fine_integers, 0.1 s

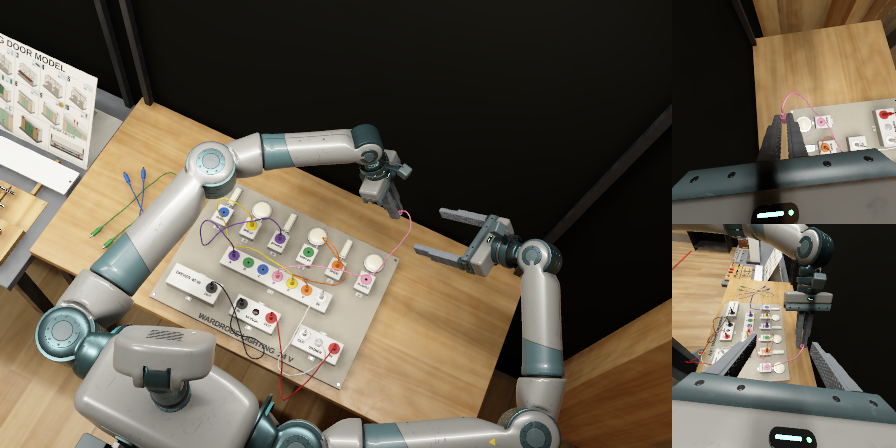R 631 -309 386, 14 80 -59, 98 -17 0, 100. L 717 -212 237, 2 -46 -89, -100 -3 0, 11. Base. Camera -93 -246 1751, 42 9 -90, 42 -90 11
63057,-30937,38597,-18203,-15256,-9266,10003,71702,-21177,23692,19899,-19316,4851,1058,0,0,0

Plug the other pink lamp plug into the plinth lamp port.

63032,-30926,38617,-18203,-15259,-9266,10003,67339,-19794,17815,18912,-18525,6102,0,0,4,-4
